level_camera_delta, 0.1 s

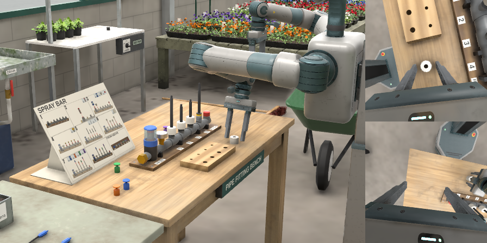R 342 572 2602, 0 100 0, -44 0 -90, 128. L 224 815 2304, -16 96 -25, -84 0 55, 64. Base. Camera 842, 0 31 95, 100 0 0

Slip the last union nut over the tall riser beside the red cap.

R500500500500500500500 L499507498500500500460 B500500500
